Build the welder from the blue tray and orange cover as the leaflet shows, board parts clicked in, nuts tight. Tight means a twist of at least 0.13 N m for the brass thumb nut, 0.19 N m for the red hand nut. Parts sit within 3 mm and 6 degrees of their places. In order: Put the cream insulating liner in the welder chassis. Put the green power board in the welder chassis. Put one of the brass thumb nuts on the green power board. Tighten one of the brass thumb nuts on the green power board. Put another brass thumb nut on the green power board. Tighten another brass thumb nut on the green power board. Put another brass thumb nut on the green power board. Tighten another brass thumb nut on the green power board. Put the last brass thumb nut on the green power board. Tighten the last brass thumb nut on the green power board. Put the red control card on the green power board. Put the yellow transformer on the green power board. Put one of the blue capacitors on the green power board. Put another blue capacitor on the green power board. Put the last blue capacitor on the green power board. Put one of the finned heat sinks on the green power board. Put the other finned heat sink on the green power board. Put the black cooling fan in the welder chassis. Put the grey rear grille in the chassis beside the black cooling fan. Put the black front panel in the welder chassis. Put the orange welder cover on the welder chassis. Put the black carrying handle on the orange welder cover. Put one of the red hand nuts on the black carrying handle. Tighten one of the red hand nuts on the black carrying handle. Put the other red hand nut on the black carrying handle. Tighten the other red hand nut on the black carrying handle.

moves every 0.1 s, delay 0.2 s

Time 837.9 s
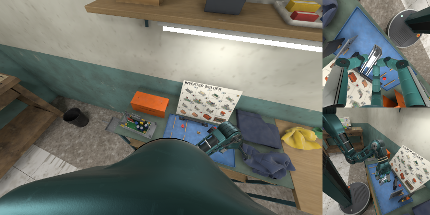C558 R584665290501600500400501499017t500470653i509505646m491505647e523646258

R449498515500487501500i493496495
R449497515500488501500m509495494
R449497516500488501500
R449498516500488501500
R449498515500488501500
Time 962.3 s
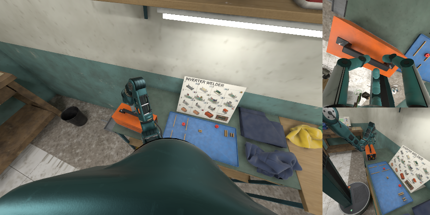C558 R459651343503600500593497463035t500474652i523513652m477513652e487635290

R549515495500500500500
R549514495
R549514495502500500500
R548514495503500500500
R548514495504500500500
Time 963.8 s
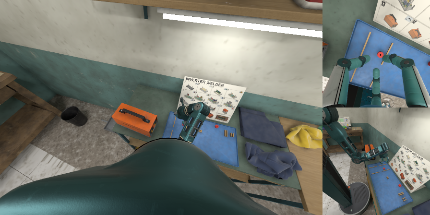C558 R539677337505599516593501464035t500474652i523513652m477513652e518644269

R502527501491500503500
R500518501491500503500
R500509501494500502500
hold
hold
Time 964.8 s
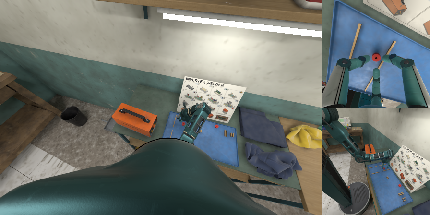C558 R543691336500600500593500464035t500474652i523513652m477513652e523641275

R499517500t500501500i499499500m501499500
R500512500t500505499i494496498m506496498
R500506500t500510497i488493495m512493495
R500502500t500498501i502501501m498501501
hold
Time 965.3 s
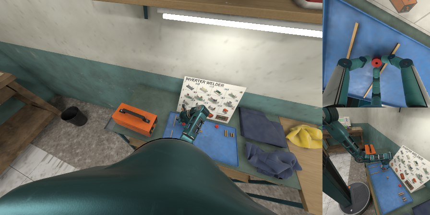C558 R543697336500600500593500464029t500477652i520511651m480511651e523641275

Rt500502500i497498500m503499500
Rt500518492i479488488m521488488
Rt500530483i465480474m535480474
Rt500504498i495497498m505497498
Rt500516493i480489489m518489490
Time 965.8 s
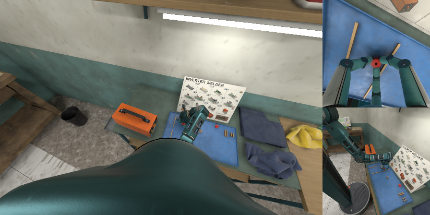C558 R543697336500600500593500464021t500480651i516509651m484509651e522641275

Rt500527484i468481475m531482476
Rt500530481i464479470m535480471
hold
hold
Rm533481472
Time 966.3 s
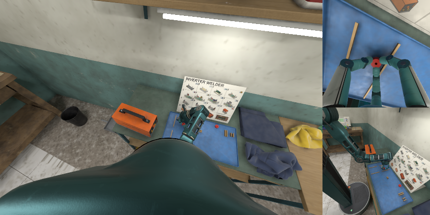C558 R543697336500600500593500464019t500481651i515509650m486508650e522641275

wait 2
R500484499504500499500
R499467499508500497500
R497456499511500496500
R491452499511500496500
R478457501508500497500
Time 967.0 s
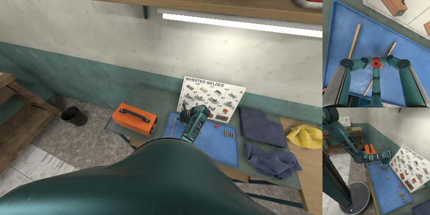C558 R543690336503600506593500464019t500482651i515509650m486508650e521642272

R464466504505500500500
R454476506501500502500
R450484507497500504500
R448487507493500505500
R449487507492500504500
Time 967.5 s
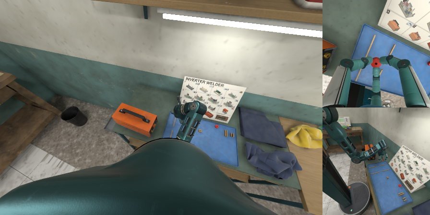C558 R528670338506598519593502464019t500482651i515509650m486508650e515645269

R449487507492500503500
R448488506492500502500
R448488506493499501500
R448488507495499501500
R449487507498500501500
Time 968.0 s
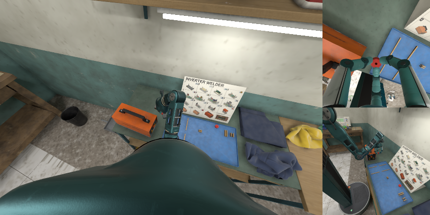C558 R499663341501600505593501463019t500482651i515509650m486508650e507642278

R449487506
R449488505
R448488506
R448487506
R449487506
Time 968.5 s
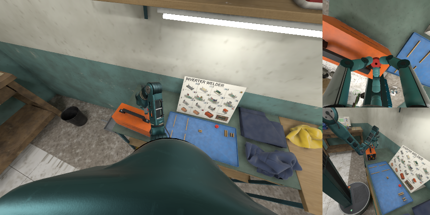C558 R471656344501600500593499463019t500482651i515509650m486508650e495638286

R449487506
R449488506
R449491506i465479470m533481473
R452497506
R467513504i465478470
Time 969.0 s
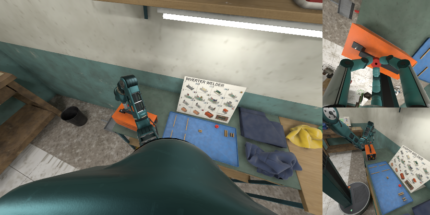C558 R442649347501600500593499463019t500482651i515509650m486508650e480631292

R485528502i465478470
R496529500i465478470
R501521500i465478470
R501511500i465478470
Ri465478470
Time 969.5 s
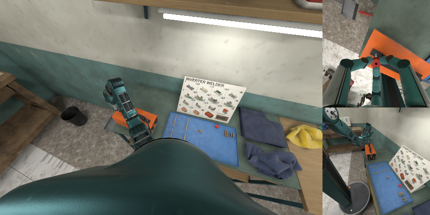C558 R427657348501600500593499463019t500482651i515509650m486508650e474629292

Ri465478470
Ri465478470
Ri465478470
Ri465478470
Ri465478470
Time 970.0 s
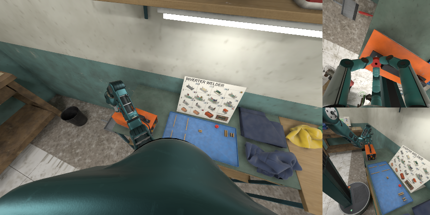C558 R427660348500600500593500463019t500482651i515509650m486508650e474630290

Ri466478470
Ri466478470
R500502499i466478470
R501503499i466478470
R501504499i466478470
R500504499i466478470
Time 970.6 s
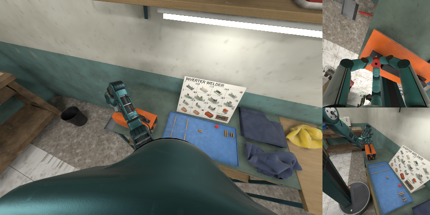C558 R427660348500600500593500463019t500482651i515509650m486508650e474630290

R500504499499500500500i466478470
R500504500i466478470
R500504500i466478470
R500504500i466478470
Ri466478470
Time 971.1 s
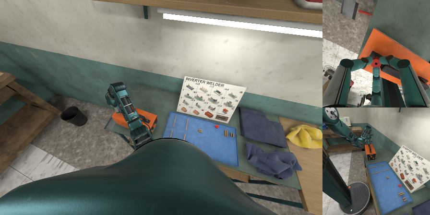C558 R427662348500600499593500463019t500482651i515509650m486508650e475631290

Ri466478469
Ri466478469
Ri466478470
Ri466478470
Rt501529481i466478470
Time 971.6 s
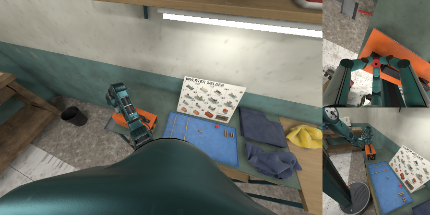C558 R427663348500600499593500463019t500482651i515509650m486508650e475631290

Rt501529481i466478470
Rt501529481i466478470
R500500500501500500500t501529481i466478470
R500502500t501529481i466477470
R500504500t501529481i466477470
R500505500t501529481i466477470
R501505500t501529481i466477470
R501505500t501529481i466477470
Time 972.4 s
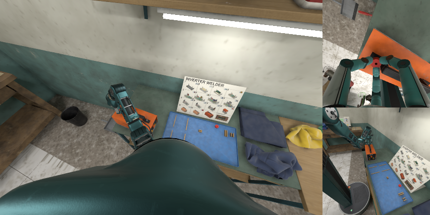C558 R427665348500600500593500463018t500482651i515509650m486508650e475632289

R500500500t501529481i466477470
Rt501529481i466477469
Rt501529481i466477469
R501500500t501529481i466477469
Rt501529481i466477469
